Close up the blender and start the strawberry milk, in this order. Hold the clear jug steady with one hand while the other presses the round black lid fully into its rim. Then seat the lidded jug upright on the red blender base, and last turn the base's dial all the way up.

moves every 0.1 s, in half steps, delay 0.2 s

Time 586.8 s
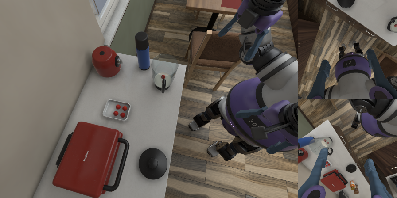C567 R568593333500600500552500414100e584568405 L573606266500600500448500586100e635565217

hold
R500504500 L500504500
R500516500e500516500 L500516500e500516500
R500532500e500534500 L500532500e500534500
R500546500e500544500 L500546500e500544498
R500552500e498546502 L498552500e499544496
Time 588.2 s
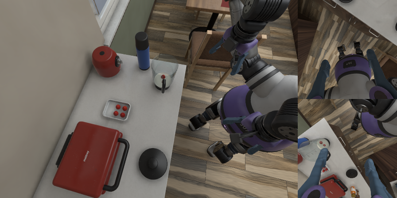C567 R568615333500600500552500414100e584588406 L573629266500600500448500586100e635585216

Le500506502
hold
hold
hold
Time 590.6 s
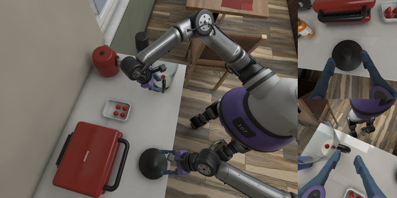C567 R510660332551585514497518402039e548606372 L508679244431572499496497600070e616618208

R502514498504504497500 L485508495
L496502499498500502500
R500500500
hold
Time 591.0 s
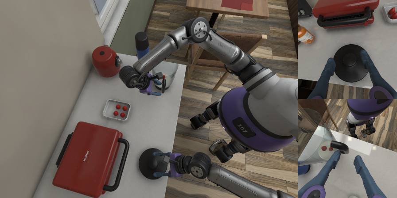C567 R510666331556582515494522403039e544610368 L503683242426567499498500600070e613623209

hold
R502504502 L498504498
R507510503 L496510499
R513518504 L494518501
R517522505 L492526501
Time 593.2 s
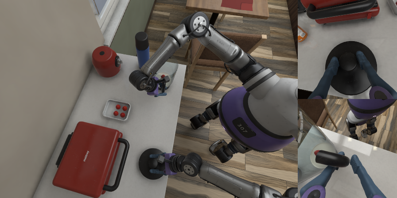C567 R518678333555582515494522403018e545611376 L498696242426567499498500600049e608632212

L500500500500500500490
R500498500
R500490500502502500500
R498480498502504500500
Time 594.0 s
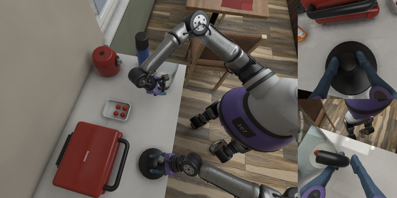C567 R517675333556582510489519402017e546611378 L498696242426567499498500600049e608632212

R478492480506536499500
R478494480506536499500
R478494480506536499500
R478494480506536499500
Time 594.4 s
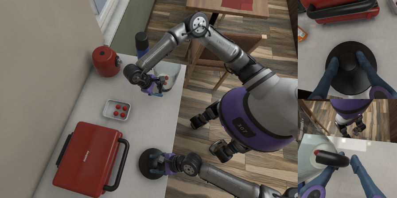C567 R513672329558582497466520408018e545611376 L498696242426567499498500600049e608632212

R478496480506536499500
R478496482506536497500
R476494482506536497500
R474494480506536497500
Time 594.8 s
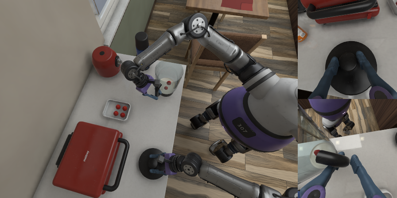C567 R508672324554582481441520422018e545612376 L498696242426567499498500600049e608632212

R474496480506536497500
R474498482504536497500
R475498484503536495500
R473498485503536495500
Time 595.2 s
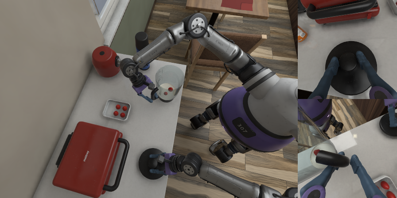C567 R502672319546582467421520442018e545612377 L498696242426567499498500600049e608632212

R472496483503536495500
R472496483503536495500e496508503
R475496484503536495500e497508507
R479498486501536494500e503498504
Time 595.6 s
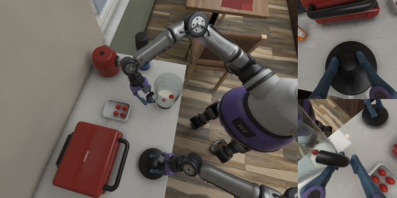C567 R495673315534582455408520467018e546612378 L498696242426567499498500600049e608632212

R485494484501536494500e506490501
R489492484503536493500e511486502 L502498500
R495492485501536494500e513482504 L502486500
R499492486501534494500e512488510 L500468500e504480501
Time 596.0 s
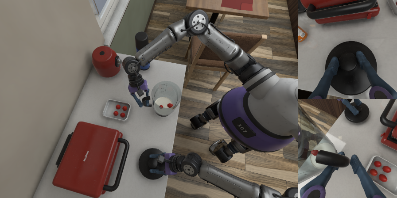C567 R490674312520582447402520494018e547611381 L498696242426567499498500600049e608632212

R500492488501534494500e511492514 L499442504500504500500e508472501
R500490488499536494500e514486508 L495420507500506500500
R500490488499536492500e515484503 L492406510500508500500
R500492488499536492500e511488504 L488396514500512502500
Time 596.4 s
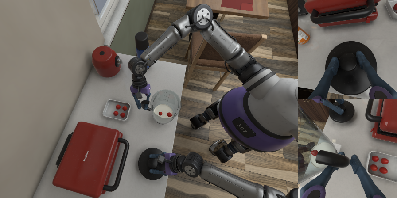C567 R489673308504583444404519522018e550608384 L498689243426567500500500600049e609628212

R500498490499532494500 L487394517500514502500
R502504491497524494500 L489396518500512500500
R501508494497516494500e497508505 L498400525500510500500
R502514498497510494500 L506402533500508502500
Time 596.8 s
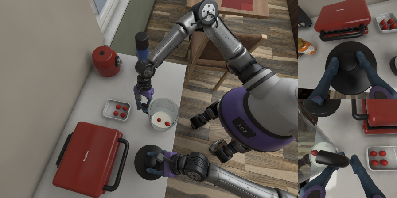C567 R488673305488583445414519547018e554603384 L496667245426567506508500600049e611623213

R504514501 L515414546500506502500
R504508501 L525432558500506500500
R502502502 L530456576500506500500
L532476588500508500500
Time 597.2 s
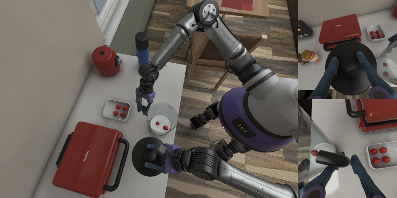C567 R488677304483582446418519555018e554604384 L496647253426567511514500599049e612618218

L534490595500508500500
L534494597500510500500
L531496592500510500500e503480536
L527498582500508500500
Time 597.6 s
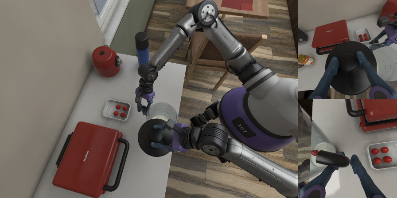C567 R488678304484582445419521554018e553605384 L503640271427567514519500598049e613612224

L521500561500506500500
L515500538
L507500517502502500500
hold
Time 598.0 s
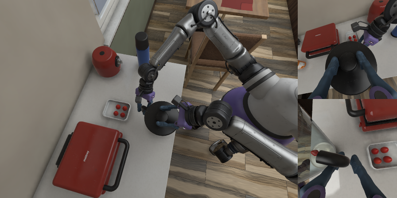C567 R488678304484582445419521555017e553604384 L509640289428567518525500597049e613608231

hold
hold
hold
hold
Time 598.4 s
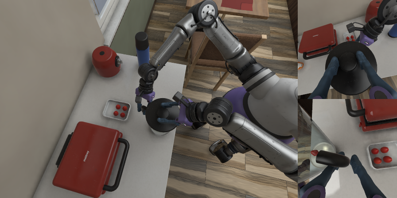C567 R488678304484582445419521555017e553604384 L510640291429567520526500596049e613608232

L502498498
hold
hold
hold
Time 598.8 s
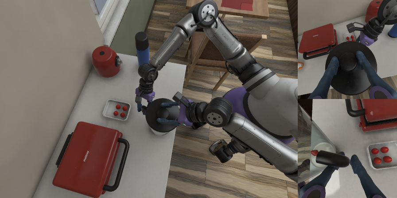C567 R488678304484582445419521555017e553604384 L510640291429567520526500597049e613608232

L500502502
L498506502498500500500
L496514503
L498518500
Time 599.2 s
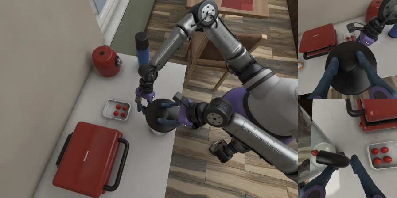C567 R488678304484582445419520554017e553604384 L510640291429567520526500597049e613608232

L500520500
L500520500
L502520502
L502522502
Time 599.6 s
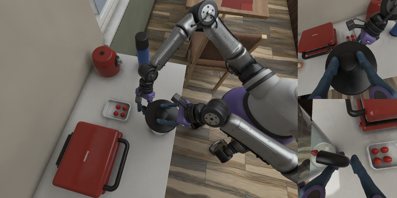C567 R488678304484582445419520554017e553604384 L509644291428567519526501597049e612609232

L502524500
L502528500498500500500
R502498500 L500534500
L498540500
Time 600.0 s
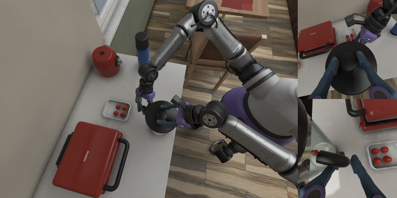C567 R488678304484582446419520555017e553604384 L509648292428567519526500597049e612610231

hold
hold
L500530500
L500520500
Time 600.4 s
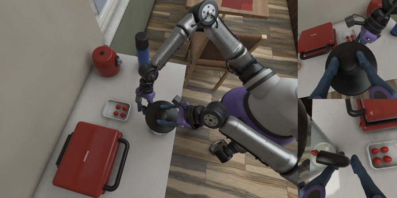C567 R488678304484582446419520555017e553604384 L509648292427565520526500596049e612610231

L500510500
L502502500
L502500500
hold
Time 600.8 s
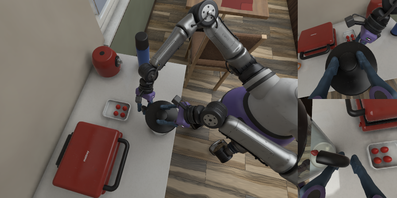C567 R488678304484582446419520555017e553604384 L509648292427566520526500596049e612610231

L500500500
hold
hold
L502500500500500500521
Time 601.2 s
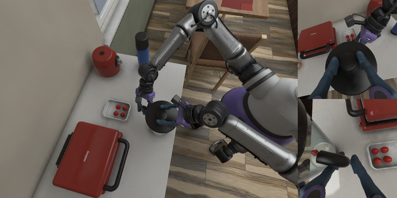C567 R488678304484582445419520554017e553604384 L509647292428567519526501596049e612610231

hold
hold
L500500500
L500498500
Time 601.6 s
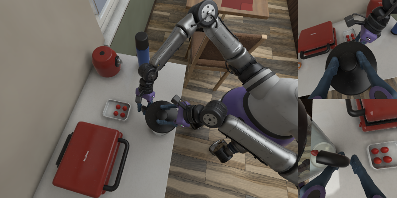C567 R488678304484582445419520554017e553604384 L509648292428567519526501596055e612610231

L504492499
L508482499
L515468495
L523458492
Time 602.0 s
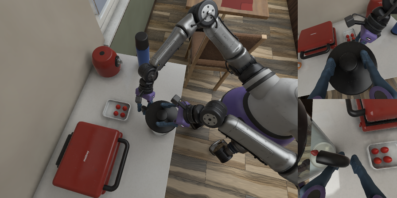C567 R488678304484582445419520554017e553604384 L509647292428567519526501596070e612610231

L538458485
R502494500 L553466478e540460464
R502484500 L570474469e550456452
R503468504 L581482465e559458443
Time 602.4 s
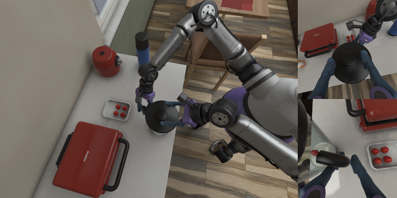C567 R488678304484582445419520554017e553604384 L515639290428567519526501596070e616605228

R500442512495506495500 L589486461
R499424527495514493500e524490530 L588488461
R496418547495522495500e534488543 L583488464
R495422564495528495500e544480543 L574490470
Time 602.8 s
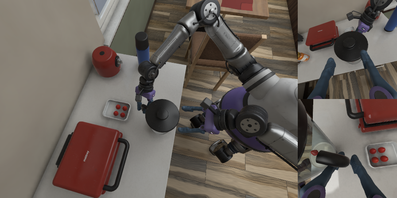C567 R488672305483583446419519556017e555602385 L531635282428567519526501597070e629596216

R495426572495534495500e550478540 L555492478
R494426576495536497500e546488542 L534496486
R492428579497536496500e544492541 L515498493
R490428581495536497500e540498539 L506500499
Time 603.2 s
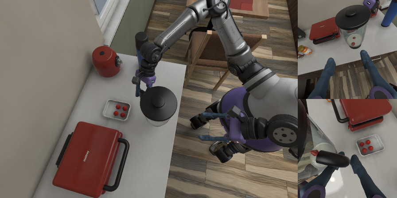C567 R486656318473582450432520571017e565597393 L547632275428566519526501596070e641592206

R490428581495536497500e539498536
R492430581493536497500e532504533
R488438581493536497500e529502525
R483452584494538499500e524500518
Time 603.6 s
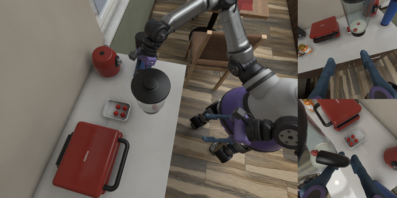C567 R484641336460583460454520587017e575595400 L549632275428567519526501596070e643591205

R477468586496538499500e514508522
R475480586496536499500
R473488586494534499500
R473490586494534499500
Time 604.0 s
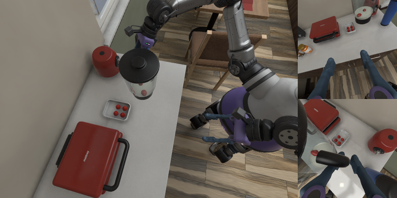C567 R480632355450583473480519596017e580594404 L549632275428567519526501596070e643591205

R473488586494536501500
R473488584494536501500
R472490580494536501500e489514508
R469492575494534501500e481520508
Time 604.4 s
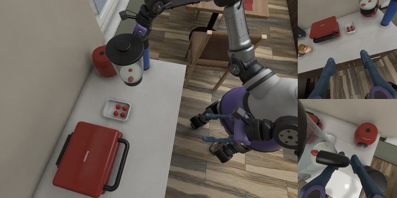C567 R474631374445583487507519598017e581594404 L549632275428567519526501596070e642591205

R461496564494534503500
R457498557494536503500
R456498551496536503500
R454500547497534505500
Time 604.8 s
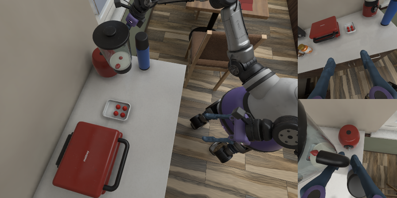C567 R466631391444583503534519592017e576595402 L549632275428567519526501596070e643592205

R451500545495534505500
R453498545495534505500
R457498542497532505500
R462496537497528505500
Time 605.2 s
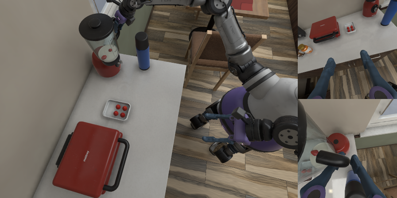C567 R455633402448583519558519579017e564597393 L549632275428567519526501596070e643591205

R471494528497520507500
R481492516497512507500
R493488505
R498488500
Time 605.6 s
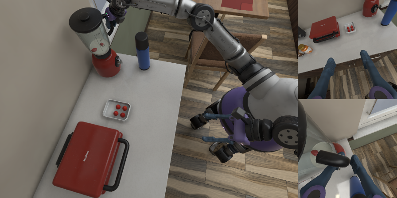C567 R447635411453583530574518565017e551607383 L549632275428567519526501596070e643591205

hold
R500490500496500509500
R502490500494502509500
hold
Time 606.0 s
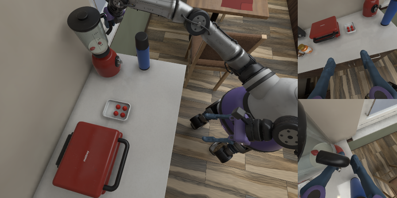C567 R446635412454583531575518564017e548609381 L549632275428567519526501596070e643591205

R502490498493500507500
hold
R500490498495500507500
hold
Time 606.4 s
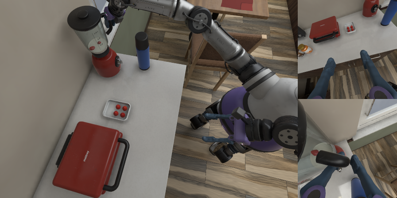C567 R446635412452582530575520563017e550608383 L549632275428567519526501596070e642592205

hold
hold
R500488498
R500486498495500507500
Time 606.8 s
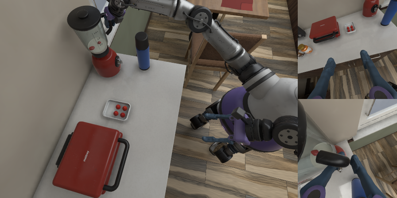C567 R446635412452582530575521563017e550608383 L549632275428567519526501596070e642592205

L504498497
hold
R502490500
hold
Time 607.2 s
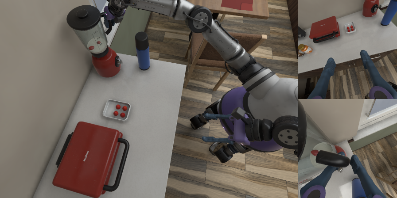C567 R446634412451582530575521563017e550608383 L549632275428567519526501596070e643592205

hold
R502494498
R502500500497500505500
R504506499
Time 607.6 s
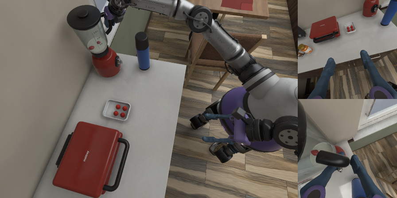C567 R446634412451582530575521563017e550607383 L549632275428567519526501596070e643592205

R504508499496500503500
R502508500
R502508498
R502504498
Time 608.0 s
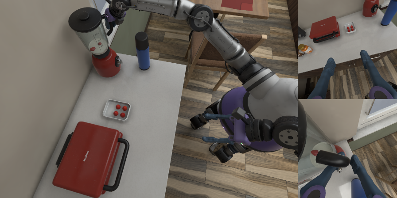C567 R446637412452582531575520563017e551607384 L549632275428567519526501596070e643592205

R502500498
R502498500
R502498500
hold
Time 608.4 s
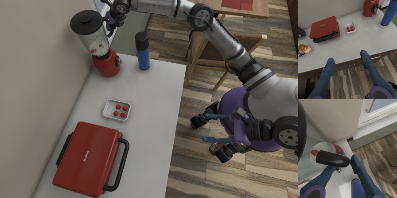C567 R446640412452582531575520563017e552607385 L549632275428567519526501596070e643592205

hold
R500502498502500498520
hold
R500502500 L500500500
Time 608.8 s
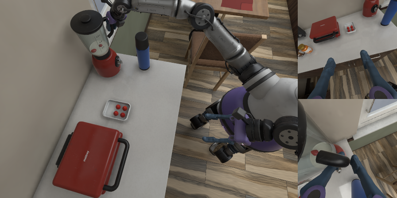C567 R447640412452582530575521563017e552606386 L549632274428567519526501596070e643592205

hold
hold
hold
R502498498
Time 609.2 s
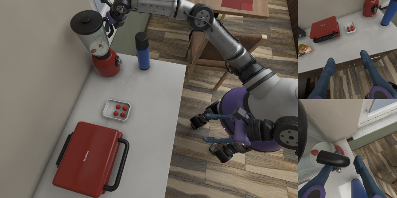C567 R447640412453582531575520563038e551607385 L549632275428567519526501596070e643591205

R506490497
R511480494
R518466489
R525458483502500500500
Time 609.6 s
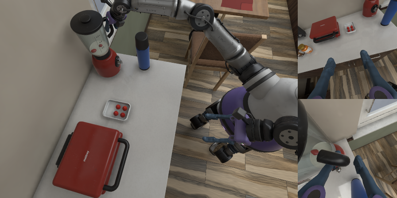C567 R447639412453582531575520563038e552606385 L549632275428567519526501596070e643592205

R529458480506498499500
R531466482512494498500e532470508
R532480484518490497500e535472516
R532492484524486496500e536474520
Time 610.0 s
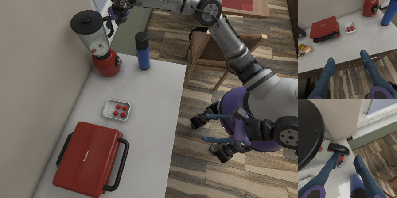C567 R452631408452582532575518564038e557600385 L549632274428567519526501596070e643592205

R532498484530484495500e535480522
R532504484531484494500e531488525
R532506484533484494500e527494528
R530506486533484494500e523498528
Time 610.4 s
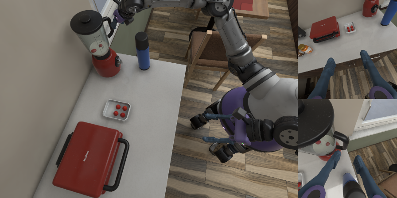C567 R459628405451577542568504573038e566594389 L549632274428567519526501596070e643592205

R530504484531482492500e520502529
R530504484531482492500e518508531
R530504484531484494500e514514532
R525508483533484494500e507516527
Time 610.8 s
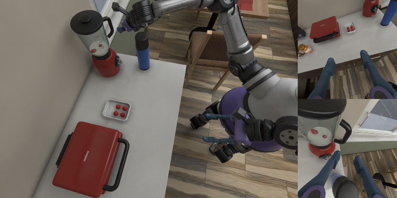C567 R466630401448567553558482580038e571594396 L549632274428567519526501596070e643591205

R512512477533484492500e496512511
R495518472533486492500e479512494
R475526466533488490500e461512477
R461532462532488488500e449516465
